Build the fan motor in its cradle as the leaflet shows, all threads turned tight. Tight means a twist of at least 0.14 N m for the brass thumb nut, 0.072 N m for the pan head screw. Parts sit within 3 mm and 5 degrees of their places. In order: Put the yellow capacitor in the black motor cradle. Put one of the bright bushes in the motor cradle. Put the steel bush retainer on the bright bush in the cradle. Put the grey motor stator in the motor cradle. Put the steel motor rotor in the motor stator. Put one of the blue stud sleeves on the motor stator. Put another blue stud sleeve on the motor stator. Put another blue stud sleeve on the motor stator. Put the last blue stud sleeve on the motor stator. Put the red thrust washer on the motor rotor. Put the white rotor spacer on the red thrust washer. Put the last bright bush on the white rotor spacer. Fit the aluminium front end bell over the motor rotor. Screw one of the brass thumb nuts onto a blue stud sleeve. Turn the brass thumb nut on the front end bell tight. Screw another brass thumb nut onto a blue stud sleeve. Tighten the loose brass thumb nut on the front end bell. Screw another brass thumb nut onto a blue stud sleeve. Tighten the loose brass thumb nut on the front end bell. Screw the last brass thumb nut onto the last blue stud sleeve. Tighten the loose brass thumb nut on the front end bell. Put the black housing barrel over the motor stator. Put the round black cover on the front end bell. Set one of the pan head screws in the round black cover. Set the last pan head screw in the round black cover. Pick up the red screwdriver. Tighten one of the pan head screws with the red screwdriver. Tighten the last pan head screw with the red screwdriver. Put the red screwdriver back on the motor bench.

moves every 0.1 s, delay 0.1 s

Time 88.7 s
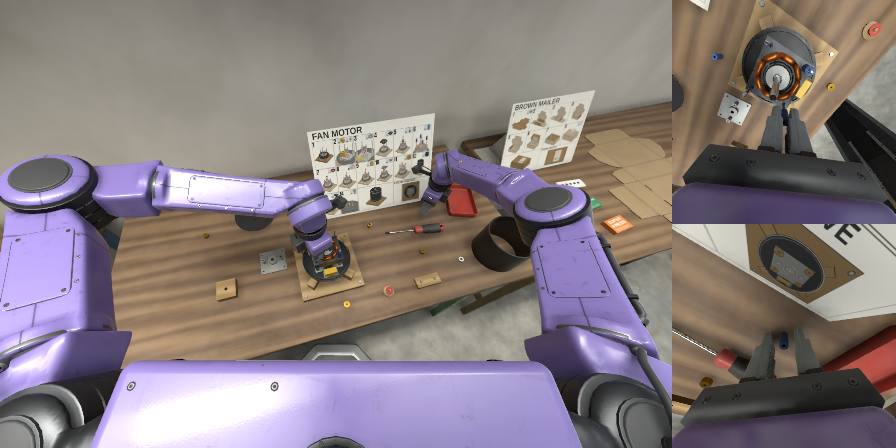C558 R581672378501600500560500580029e588578304 L486635315501600500556500417011e405561303 E500557

hold
hold
L500507499
L500513499
L500519499
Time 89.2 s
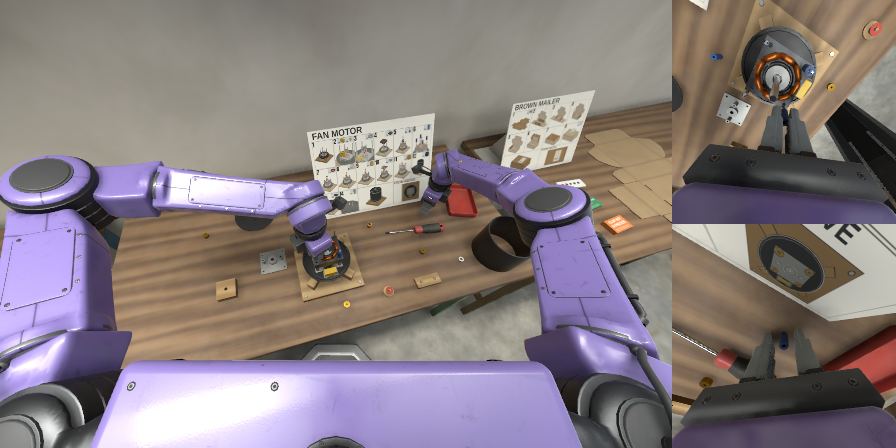C558 R581672378500600500560500580029e588578304 L486636315501600500556500417011e405561303 E500557

L500519499
L500515499
L500510499
hold
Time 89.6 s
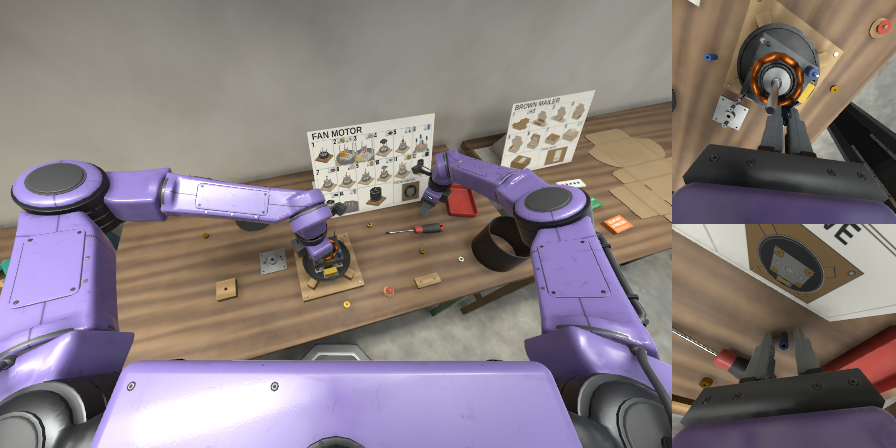C558 R581672378500600500560500580029e588578304 L486642315501600500556500417011e405564303 E500557

hold
hold
R500500500500500500471 L500500499500500500510
L500500499500500500507
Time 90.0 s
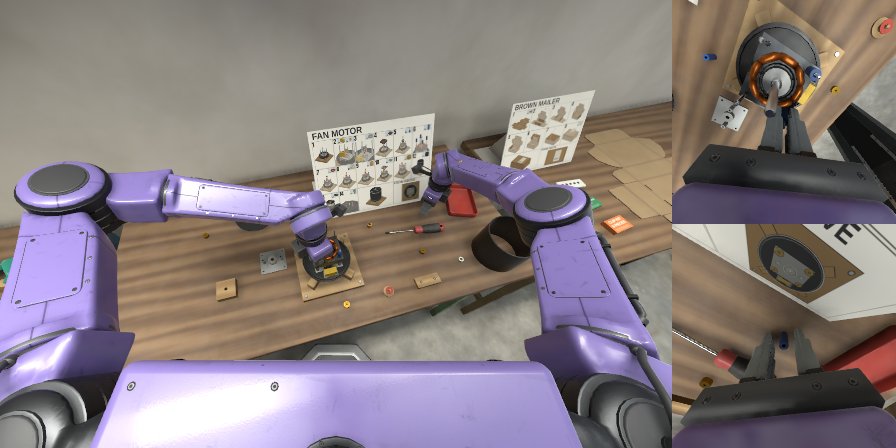C558 R581672378500600500560500580029e588578304 L486642315501600500556500417013e405564303 E500557

L500500500
hold
R499498500 L500498501
R497487499 L500487500
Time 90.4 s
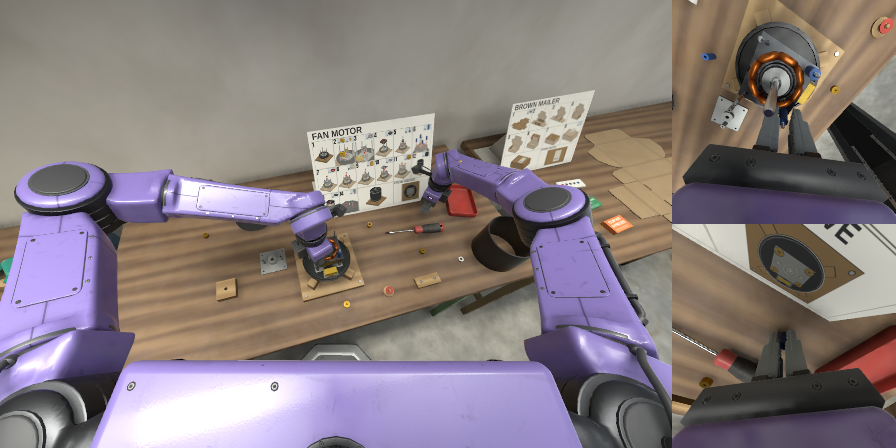C558 R581672378500600500560500580011e588578304 L486643315501600500556500417018e405565303 E500557

R494474496 L499475500
R483466490 L494465503
R471463484 L488463507
R457465476 L476473513
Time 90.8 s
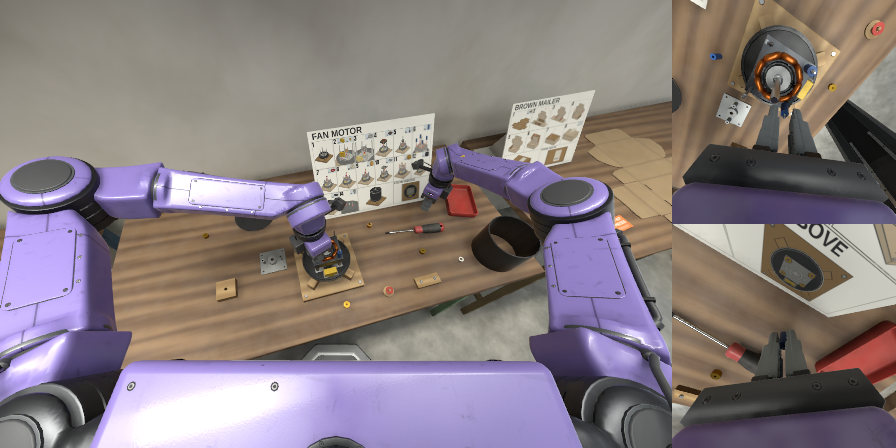C558 R578665376500600500560500580011e590573303 L485636315501600500556500417018e404562303 E500557

R448467471 L464485520
R441469468e501464496 L452496527
R438470467 L444502533
R438470466 L439504535
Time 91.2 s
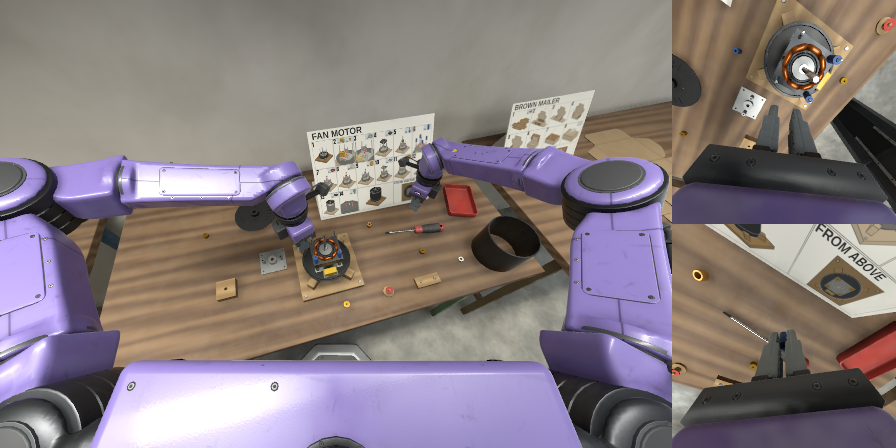C558 R562655368501600500560500580011e594561302 L474631321501600500556500417018e397558298 E500557

R438470466 L438505536
R438470466500500501500 L437506536
R438470466 L437506537
R438470466 L436506537
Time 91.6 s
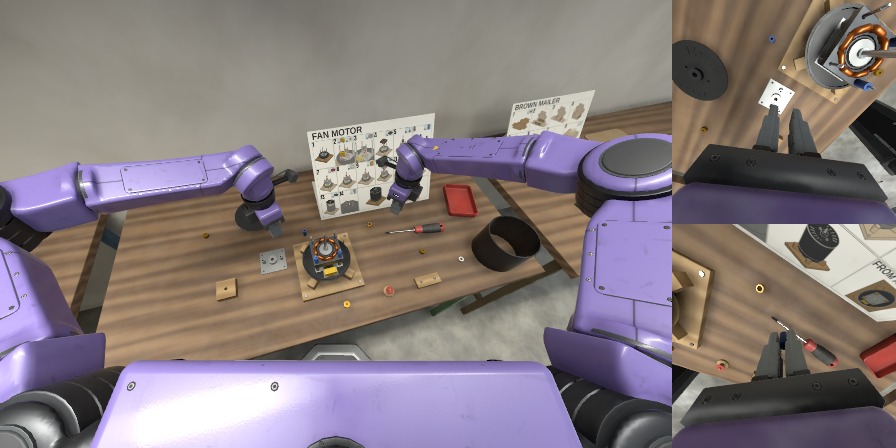C558 R544646358500600500560500580011e591552301 L456632333501600500556499417018e387558290 E500557

R437470466 L436506537e484506483
R438470466 L437506536e487507486
R438470465 L438506535
R438470465 L445505531
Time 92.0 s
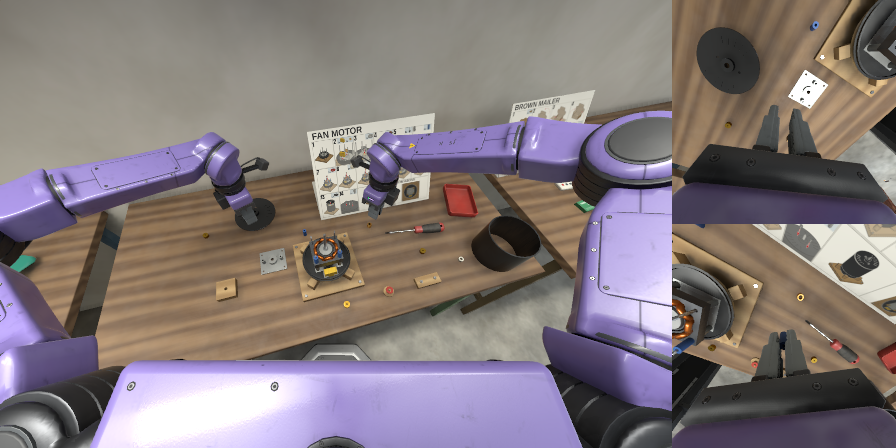C558 R525637348500600500560500580011e585545302 L437634344501600500556499417018e381560284 E500557

R439470466 L456504525
R443473469 L471502516
R450478472
R462493478
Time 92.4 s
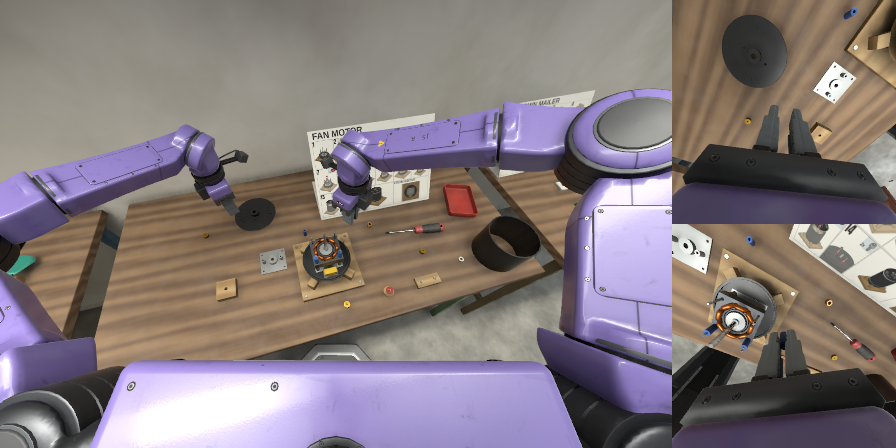C558 R507628338500600500560500580011e576540303 L424635351501600500556499417018e380561282 E500557

R474506485500501501500
R486511492
hold
R498504499
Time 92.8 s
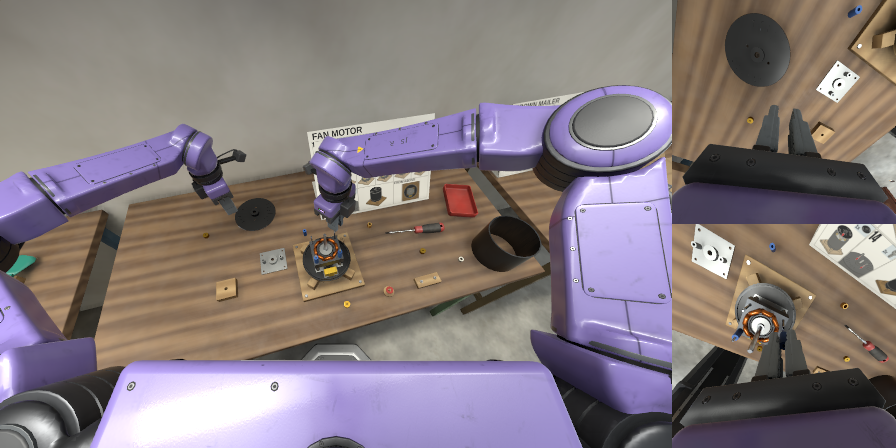C558 R498629333500600500560500580011e570540304 L423635352501600500556500417018e380561282 E500557

hold
hold
hold
hold
R500502500
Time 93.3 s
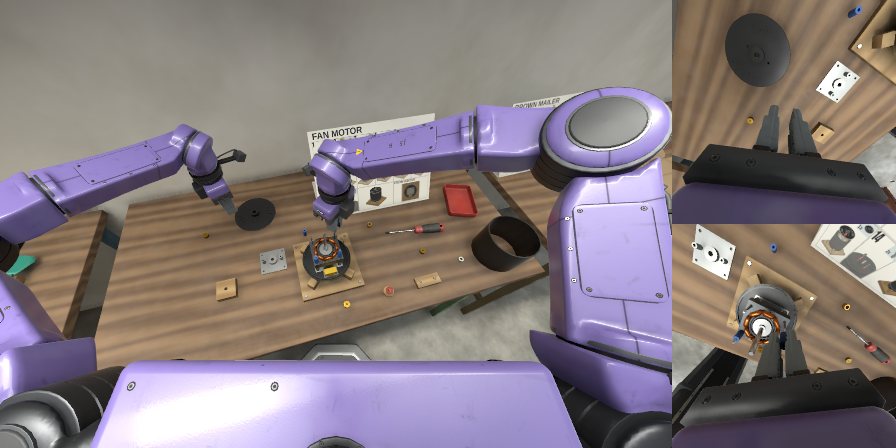C558 R498629333499600500560500580011e569541304 L423635352501600500556500417018e380561282 E500557

R499504501500500499500
R499505500
R499506500
R500507500
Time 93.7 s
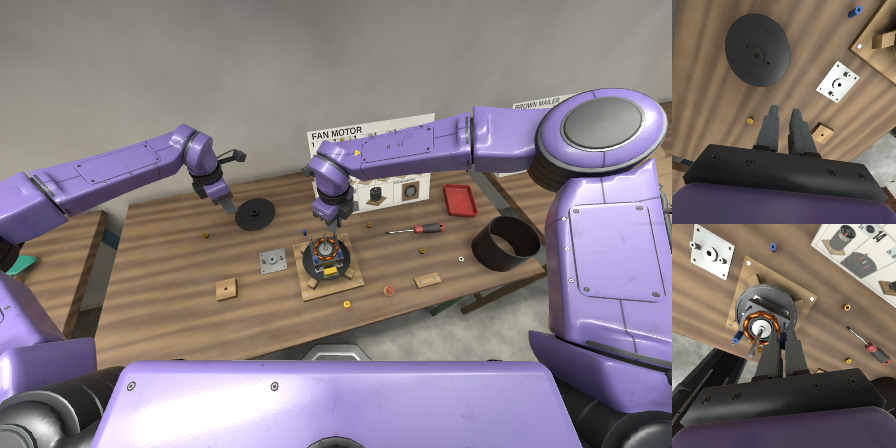C558 R498630333500600500560500580011e568541304 L423635352501600500556500417018e379561282 E500557

R500507500
R501506500
R500506500
R500504500
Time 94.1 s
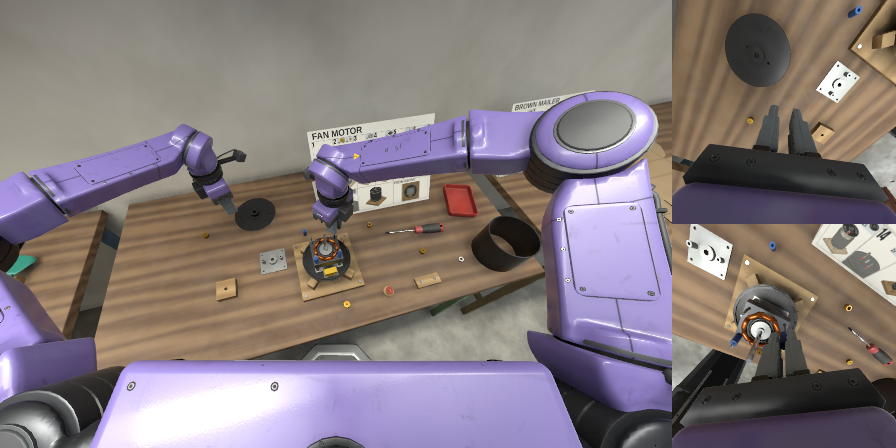C558 R498632333500600500561500580011e568542305 L423635352501600500556500417018e379561282 E500557

hold
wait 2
R499504500
R499507500
R499509500
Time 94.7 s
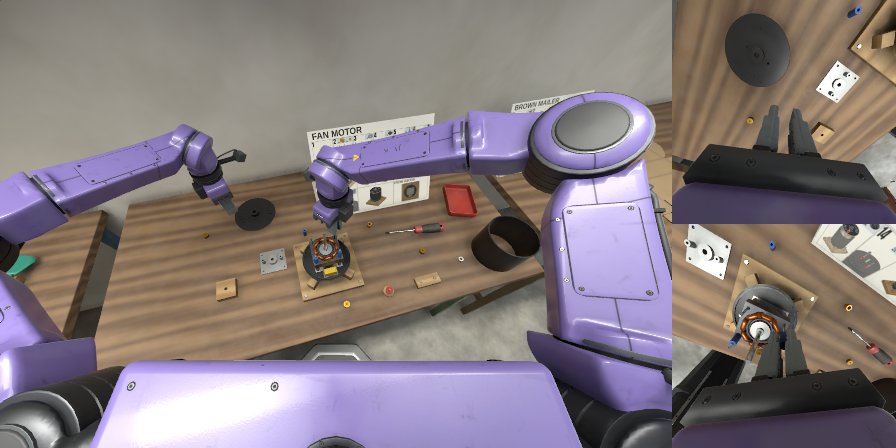C558 R498633333501600500561499580011e568542305 L423635352501600500556500417018e379561282 E500557

R499510500
hold
R499503500
Re498499500
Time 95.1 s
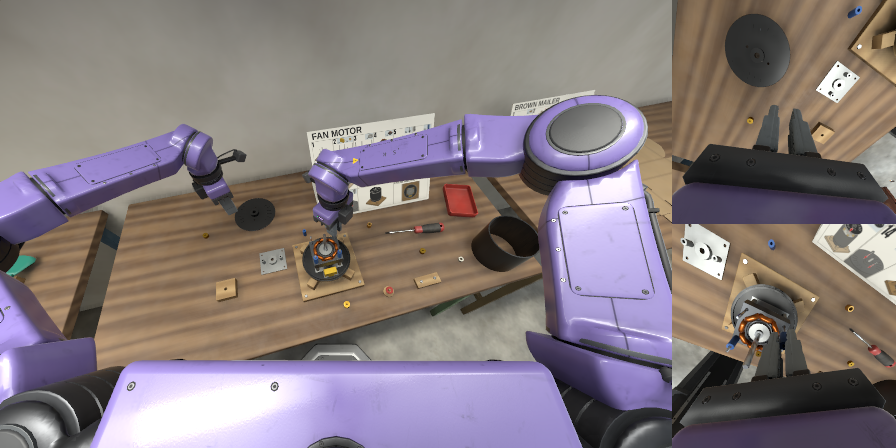C558 R498635333501600500561500580011e567543305 L423635352501600500556500417018e379561282 E500557

hold
hold
hold
R501502500
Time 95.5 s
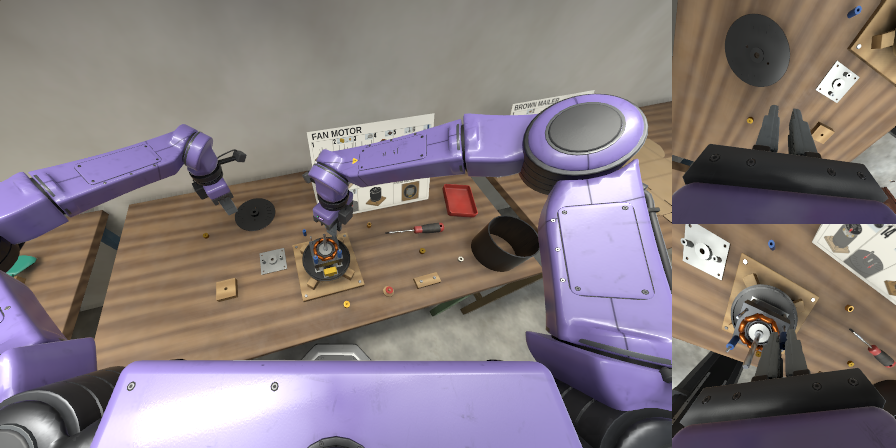C558 R498635333501600500561499580011e567543305 L422635352501600500556500417018e379561282 E500557

hold
hold
R501501501
R500501502
R499501502
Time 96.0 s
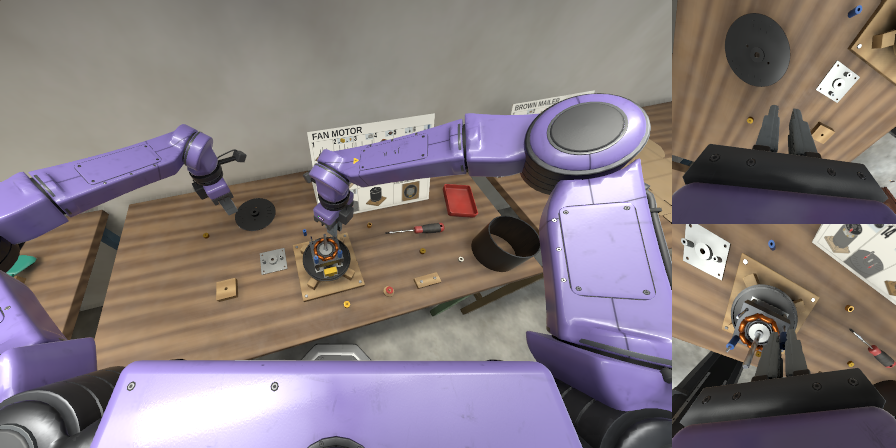C558 R498635333500600500561500580011e567543305 L423635352501600500556500417018e380561282 E500557

R498501501
R498501500 L500500501
R498501499
R499501498
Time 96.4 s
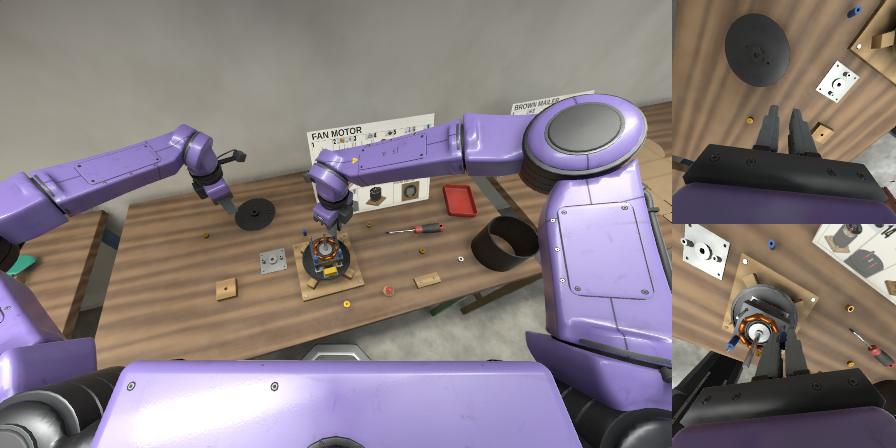C558 R497635333501600500561500580011e567543306 L422635352501600500556500417018e379561282 E500557

hold
R500501498
R501501499
R502502499
R501502500
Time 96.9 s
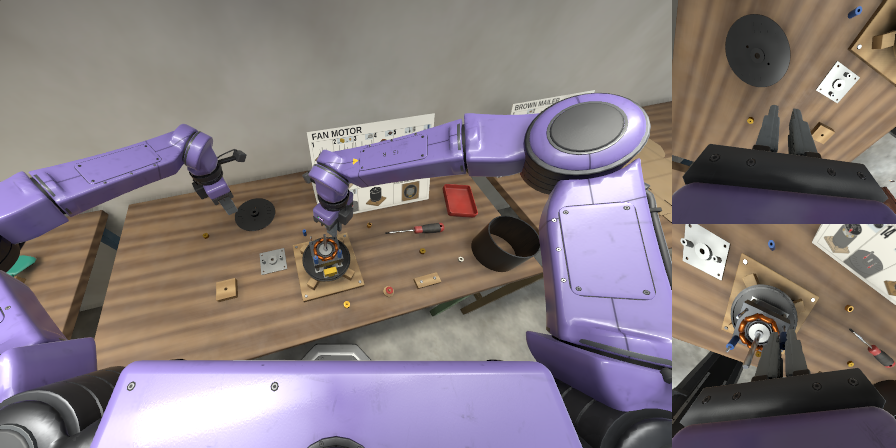C558 R498635333500600501561499580011e567543305 L423635352501600500556500417018e380561282 E500557

R500503500
hold
hold
hold
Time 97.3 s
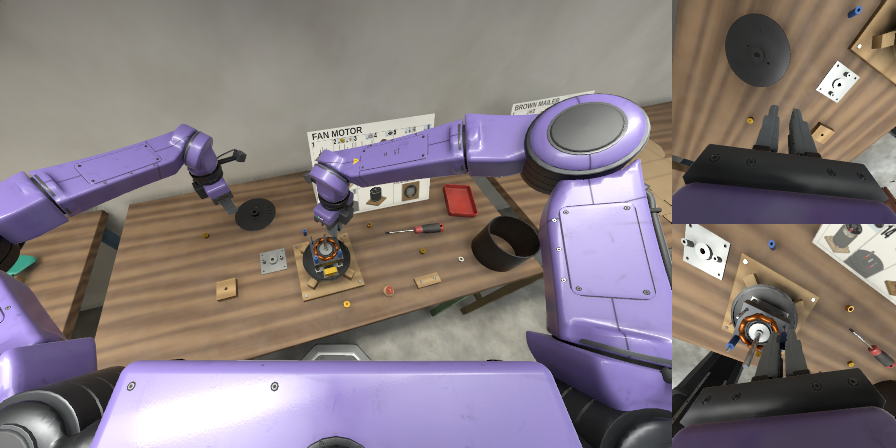C558 R498635333500600500561499580011e567543305 L423635352501600500556500417018e379561282 E500557

R500502500
hold
R500501501
R500501502
hold
R499501502
R498501501
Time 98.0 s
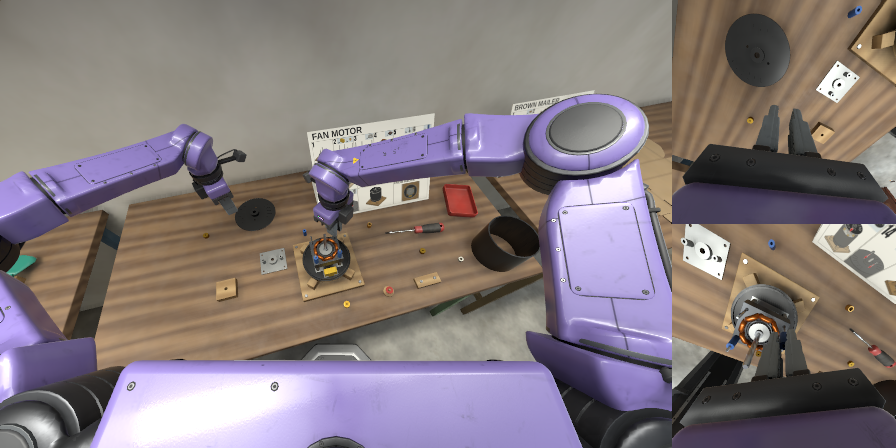C558 R498635333501600500561500580011e567543305 L423635352501600500556500417018e380561282 E500557

R498501500
R498500499
R498500498
hold
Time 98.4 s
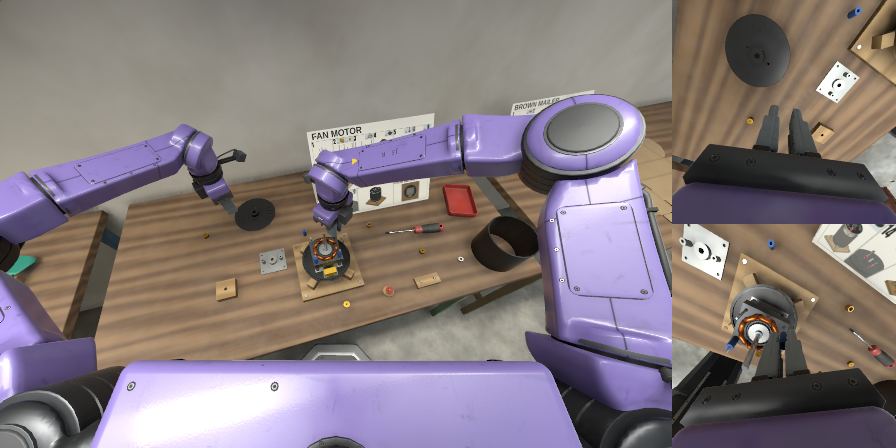C558 R497635333501600500561499580011e566543305 L422635352501600500556500417018e379561282 E500557

R499499498
R500499498
R501499498
R502499498
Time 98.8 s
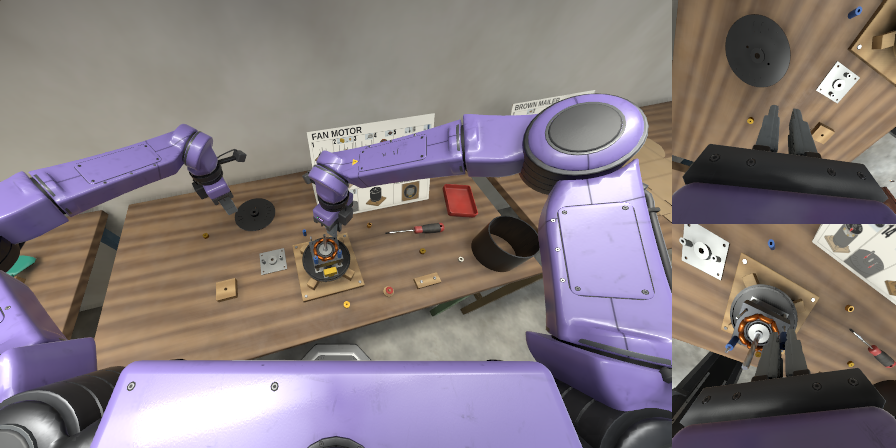C558 R498635333501600500561499580011e567543305 L423635352501600500556500417018e379561282 E500557

R502500499
R502500500
R501500501
R500500502
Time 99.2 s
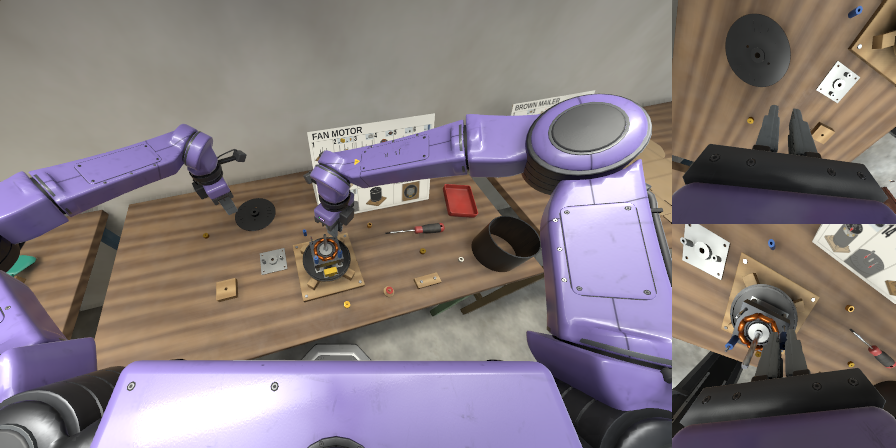C558 R498635333500600500560500580011e568543305 L423635352501600500556500417018e380561282 E500557

hold
R499501501
R499501499
R499501499
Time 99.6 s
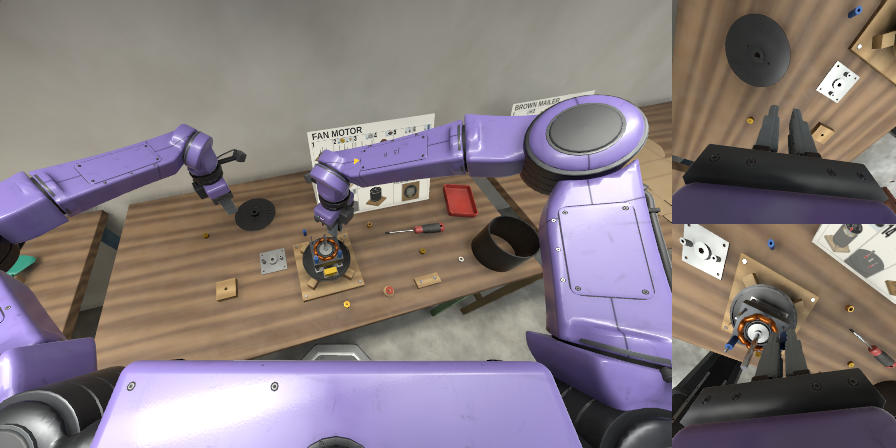C558 R498635333500600500561500580011e567543305 L423635352501600500556500417018e380561282 E500557

hold
hold
R500507500
R500513500
R500518500
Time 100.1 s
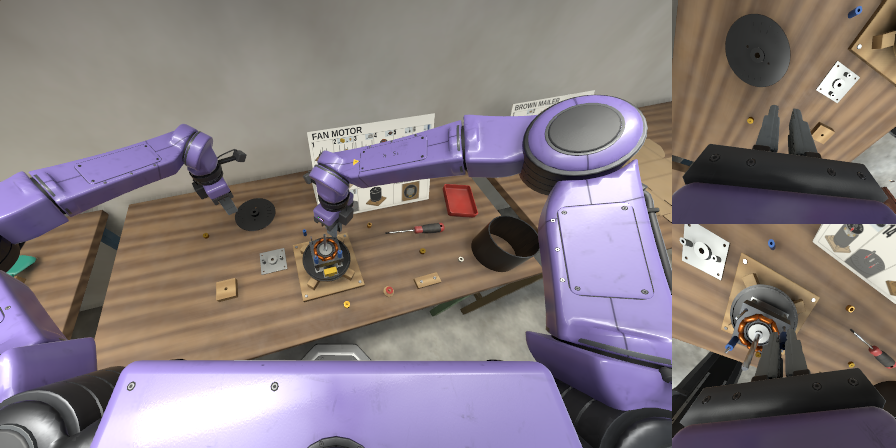C558 R498636333500600500560500580011e567543305 L423635352501600500556500417018e380561282 E500557

R500519500
R500515500
hold
R500505500
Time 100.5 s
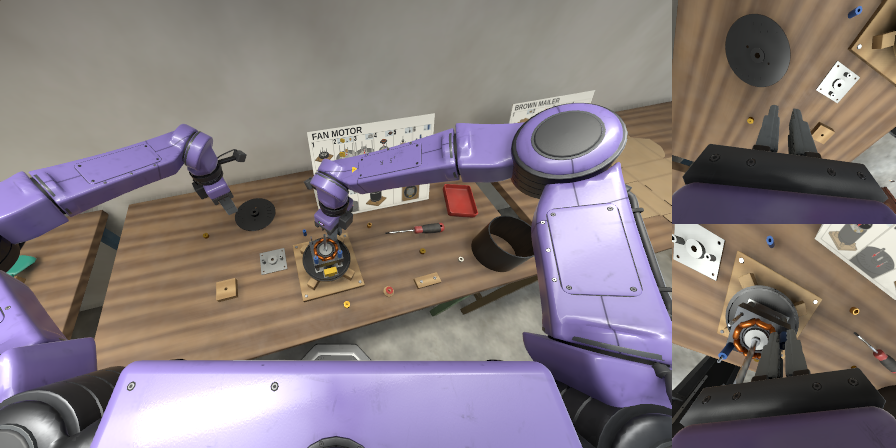C558 R498641333500600500561500580011e566546306 L423635352501600500556500417018e380561282 E500557

R500502500500500500510
R500501500500500500507
hold
hold
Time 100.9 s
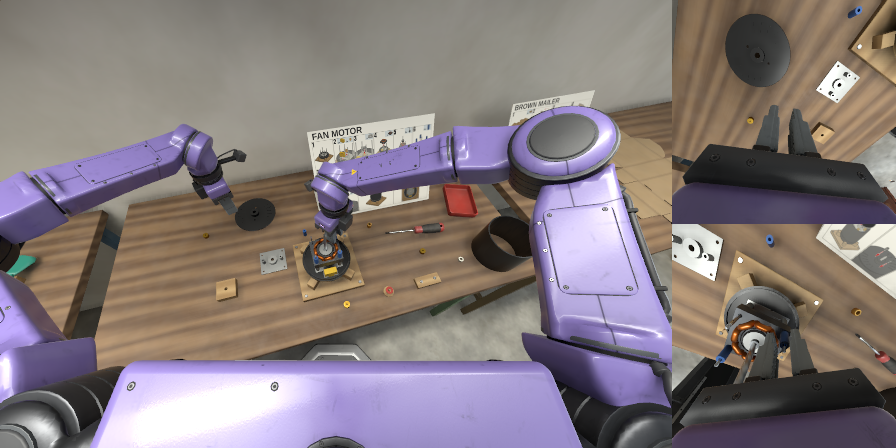C558 R498643333500600500561500580019e566547307 L423635352501600500556500417018e380561282 E500557

hold
hold
R500498499 L502501500500500500512
R500487500 L514506500500501500500
R500473500 L528513501500502501500
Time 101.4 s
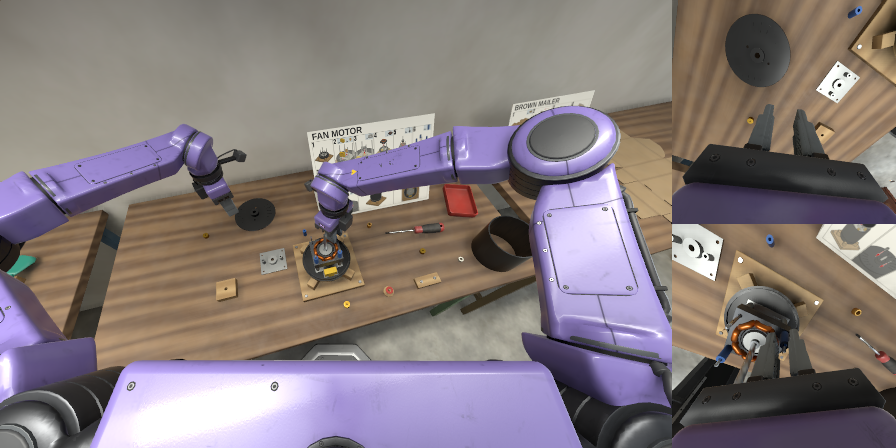C558 R498642333500600500560500580018e566547307 L423635352501600500556500417030e380561282 E500557

R502460500 L546521501500504501500
R506456499 L558528501500505501500
R518463497 L566531501500505500500
R530476494 L570533501500506500500
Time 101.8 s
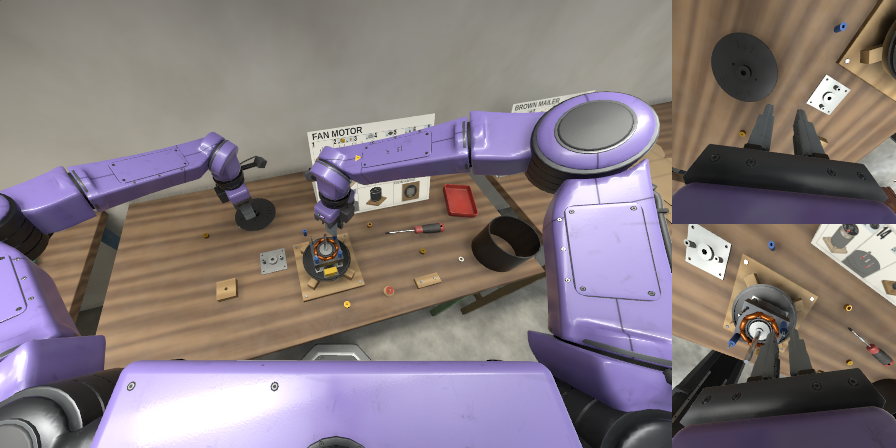C558 R499631333500600500561500580018e569542305 L436642352500600500553500415030e385562288 E500557

R545489491 L571533501500506500500
R557500489e547491482 L571534502500506500500
R565505488e553492477 L567534501500505500500
R569508486 L561534501501505499500
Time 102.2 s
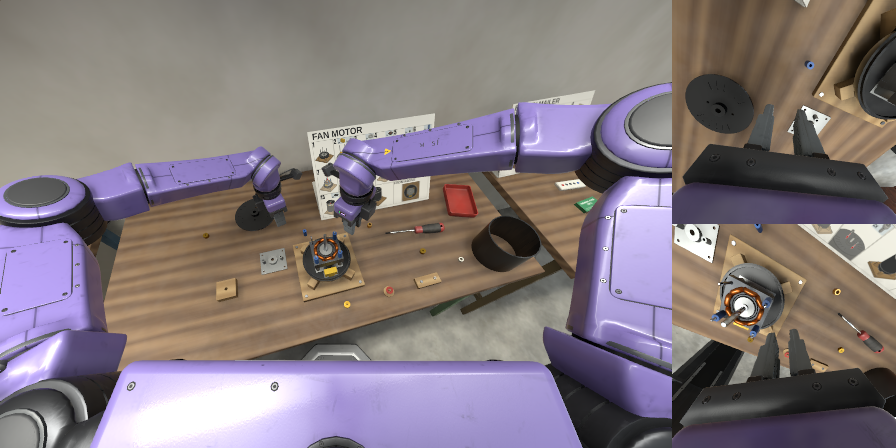C558 R512628330500600500561500580018e579537300 L457652353499600499547500412030e398567299 E500557

R571508485 L545535500
R571508485 L530534500501502499500
R571509485 L515526499
R570509486
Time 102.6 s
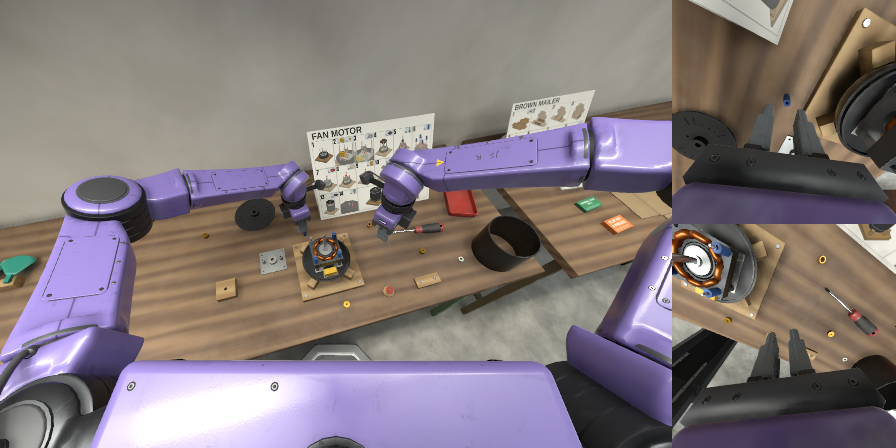C558 R533630326500600500561500580018e596536292 L471662353499600500544500410030e409573305 E500557

R571509486 L502506500
R571509486
R572509485
R570509485
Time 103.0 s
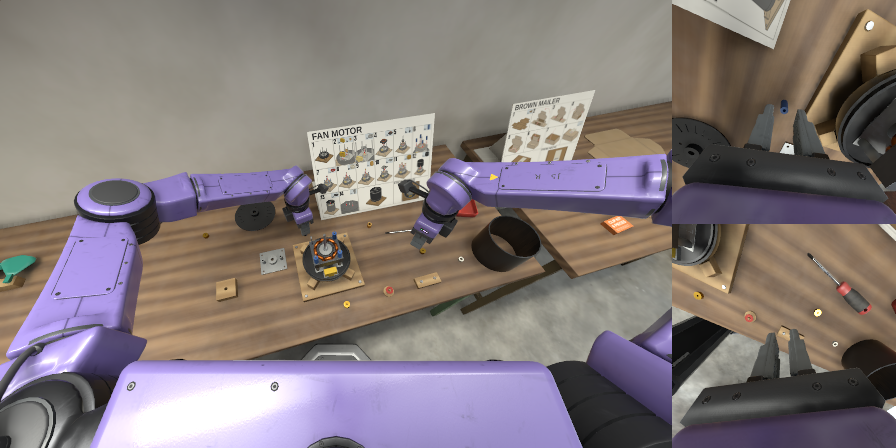C558 R555632322499600500561500580018e613539278 L472665353500600500544500410030e411575306 E500557

R561508487
R549507489
R532505493
hold
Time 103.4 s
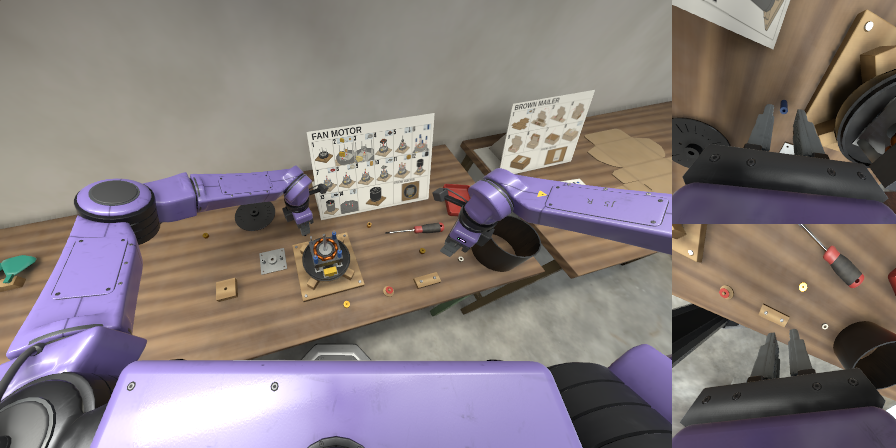C558 R573635319499600501560500580018e624545263 L472665353500600500544500410030e411575306 E500557

hold
hold
hold
hold
L500506500
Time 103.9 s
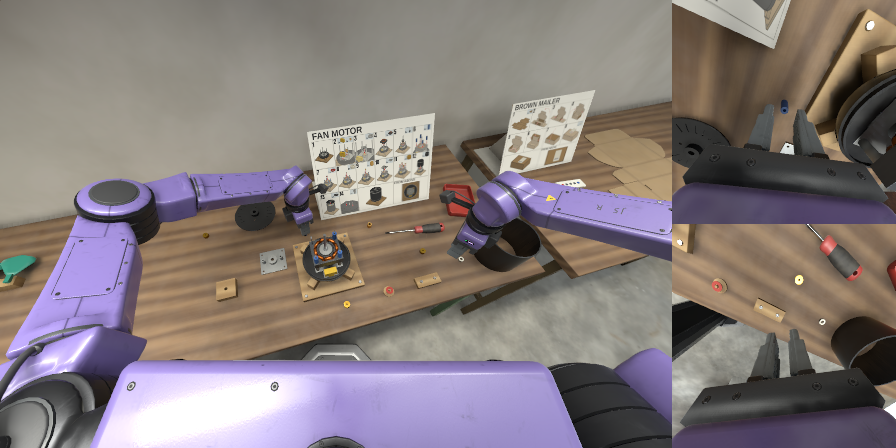C558 R576635318500600500560500580018e626547259 L472665353500600500544500410030e411575306 E500557

L500512500
L500517500
L501517501
L501514501
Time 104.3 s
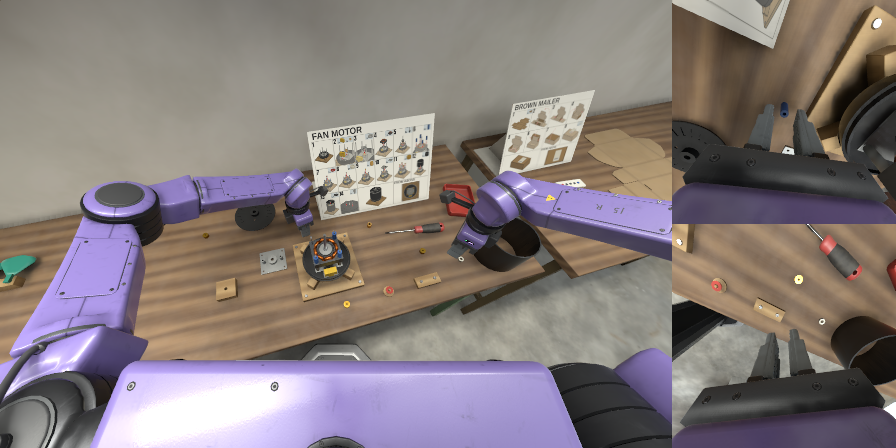C558 R576635318500600500560500580018e626547260 L472668353500600500544500410030e412577306 E500557

L501511500
L500507500
hold
hold
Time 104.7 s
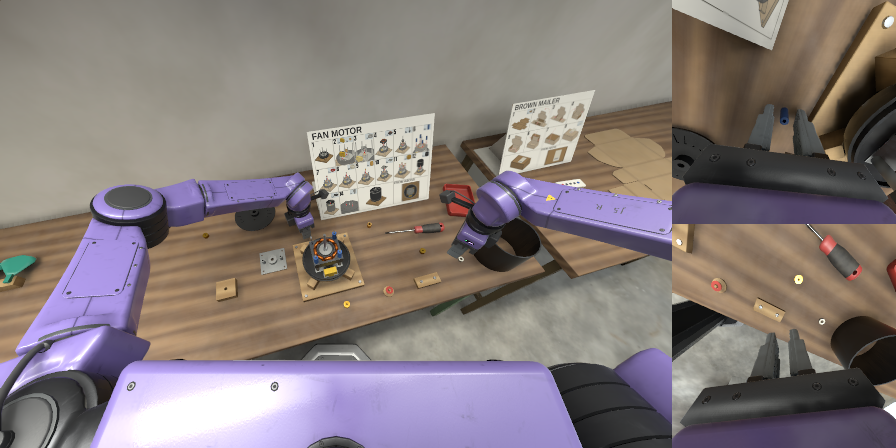C558 R576635318500600500560500580018e626547260 L472672353500600500544500410030e413579306 E500557

hold
hold
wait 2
L500500500500500500470
hold
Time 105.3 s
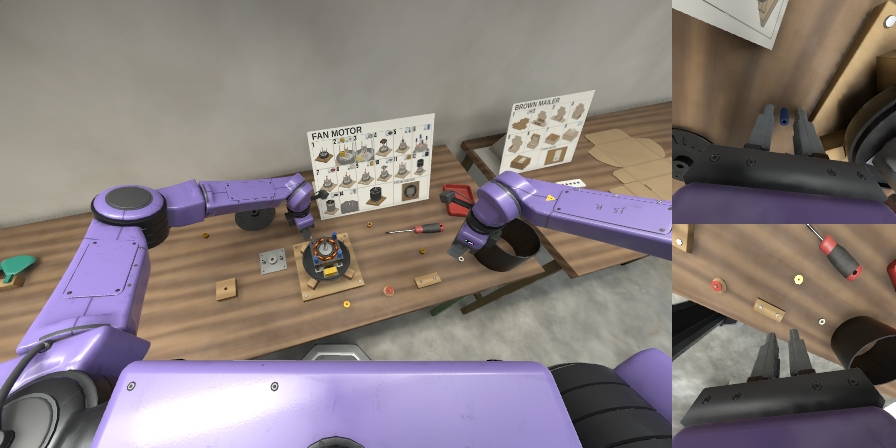C558 R576635318500600500560500580018e626547260 L472672353500600500544500410025e413579306 E500557

hold
hold
L500492499e495499498
L500477498
L502459493
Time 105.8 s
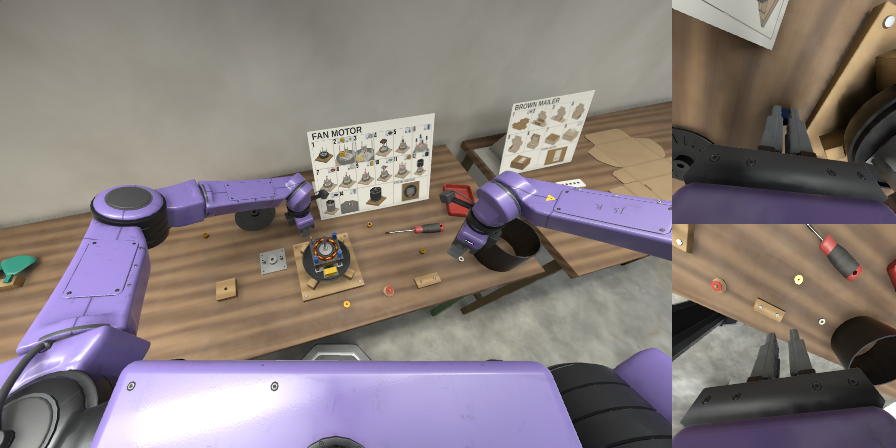C558 R576635318500600500560500580018e626547259 L472671353500600500544500410011e413579306 E500557

L506443485500499500500
L510434475499498500500
L513431467499498500500
L515431462499497500500
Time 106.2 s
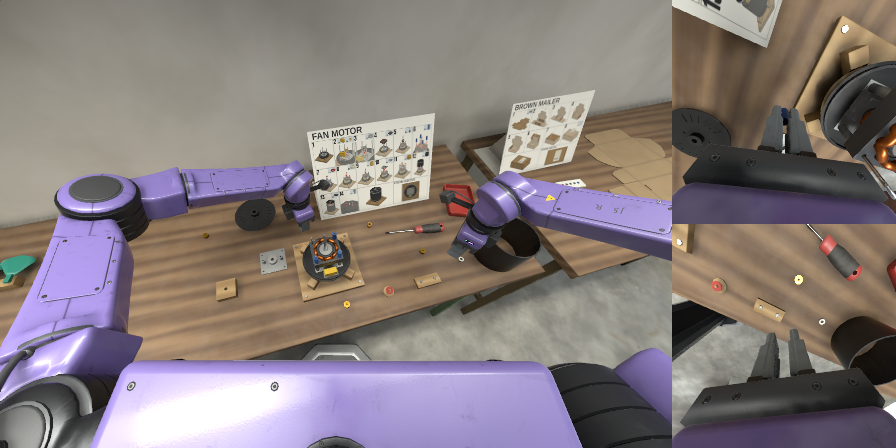C558 R576635318500600500560500580018e626547260 L474655349500600501545500411011e409572305 E500557

L516432459
L516435460499497500500
L515440462
L512457467499498500500
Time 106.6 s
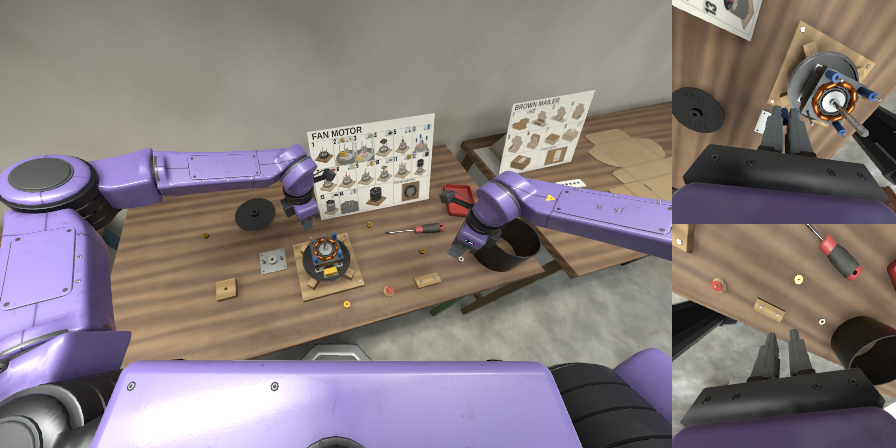C558 R576635318500600500560500580018e626547260 L479634337501600501547500412011e404561303 E500557

L509483475499498500500
L506502484
L503509491
hold
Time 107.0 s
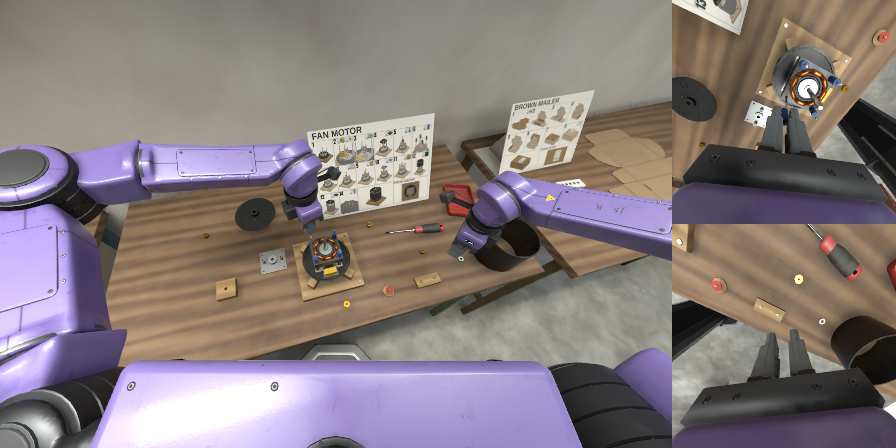C558 R576635318500600500560500580018e626547260 L481628330500600500549500413011e404556302 E500557

hold
hold
hold
hold
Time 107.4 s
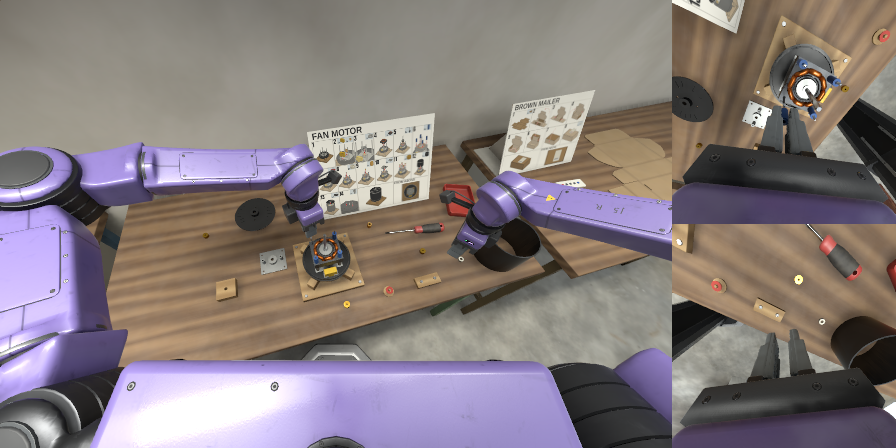C558 R576635318500600500560500580018e626547260 L482629329500600500549499413011e404557302 E500557

hold
L501502501
L501505501500500501500
L501507500
L501507500
L501507500
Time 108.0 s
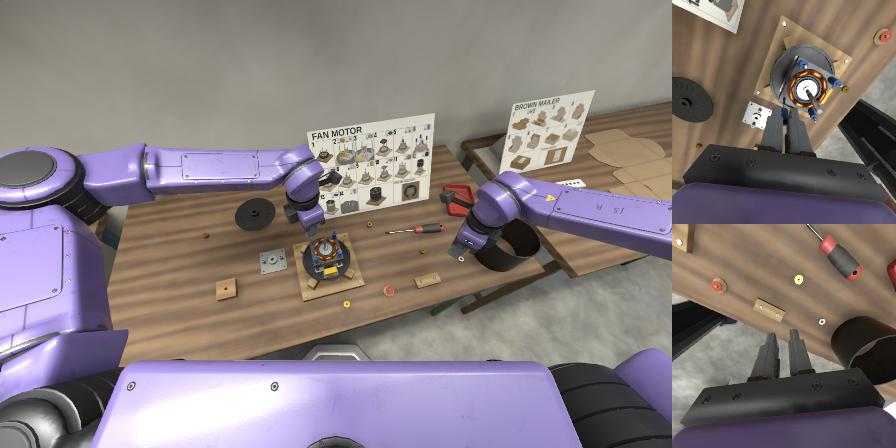C558 R576635318500600500560500580018e626547260 L482630329500600500549500413011e404557302 E500557

L500506500
L500506500
L500506499
hold
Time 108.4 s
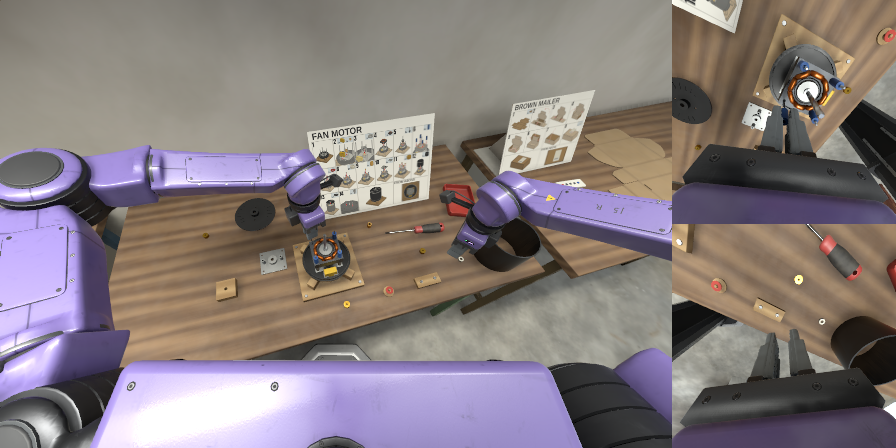C558 R576635318500600500560500580018e626547260 L482632329500600500549500413011e405558302 E500557

hold
L500501500
hold
hold
L500503500
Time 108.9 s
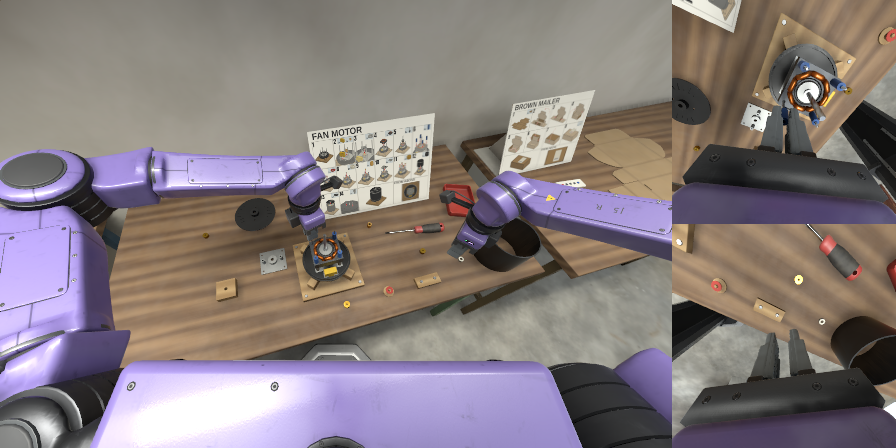C558 R576635318500600500560500580018e626547260 L482633329500600500549500413011e405559303 E500557

L500505500
L500507500
L500507500
hold
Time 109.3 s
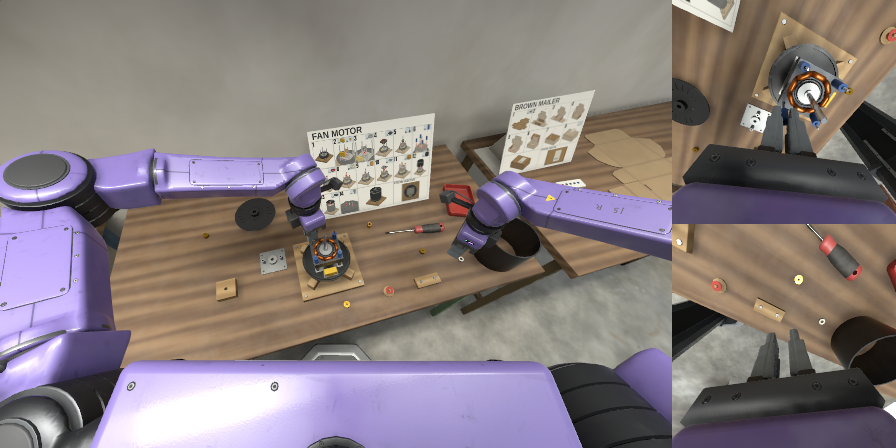C558 R576635318500600500560500580018e626547260 L482634329500600500549500413011e405559303 E500557

hold
L500505500500500500500
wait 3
L501503501
L501502502
hold
